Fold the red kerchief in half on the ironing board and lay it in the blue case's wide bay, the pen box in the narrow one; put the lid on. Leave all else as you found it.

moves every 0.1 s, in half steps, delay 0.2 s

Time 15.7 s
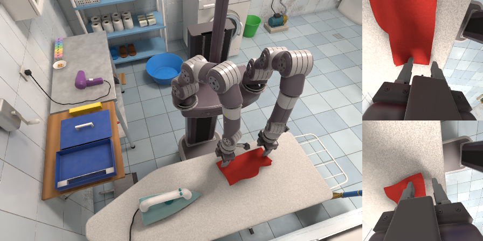C556 R541751360495600499477500597048e529629380 L594751373504600501477500597048e591627393

R501516487500500492500 L493514508499500504500
R501508494501500494481 L498508500499500504482
R501502496 L501502496
R501498494500500498490 L503500493498500502485
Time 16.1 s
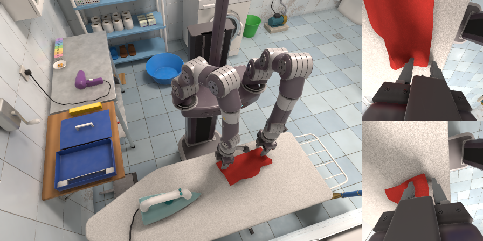C556 R541754357499600499477500597045e529631377 L593753374502600501477500597045e591629391

R502496491500500500490 L502496491
R504496489500500500492 L502494491500500500488
R502494491500500500492 L503494493
R501496496500500500495 L501494496
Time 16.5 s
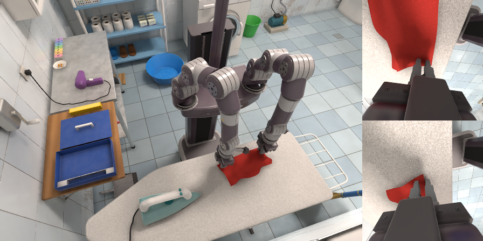C556 R542754355500600500477500597017e528632376 L594754372500600500477500597012e592629390

R502498500500500500495
hold
hold
hold
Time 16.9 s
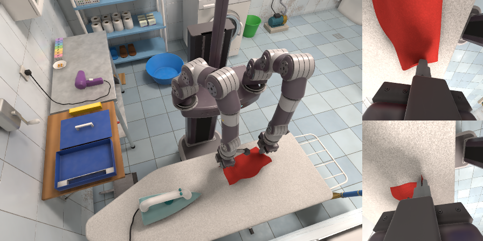C556 R542754354500600500477500597002e528631376 L594753371500600500477500597000e592629391

L497488503500500500510
L493480504500500500533
L480484511498498500500
L469494517498498500513
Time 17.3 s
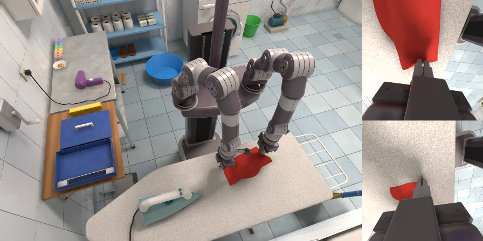C556 R542754354500600500477500597002e528631376 L593751371500600500477500597022e592628391

L469500517500500500500
L474502514
L486500509
hold
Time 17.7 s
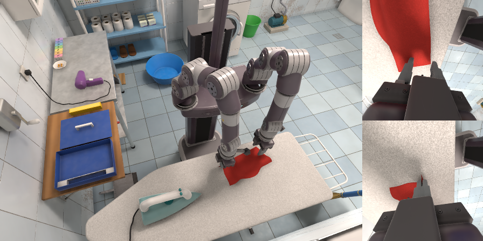C556 R542754354500600500477500597002e528631376 L588750374501600500476501597046e588626393

hold
hold
L498510502496500499496
L498518502491500498500
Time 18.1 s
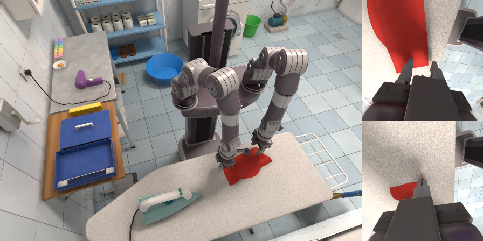C556 R542754354500600500477500597002e528631376 L587750374500600500476500597046e587626393

L497520507490500500500
L497518507
L499516504498500498492
L500508498
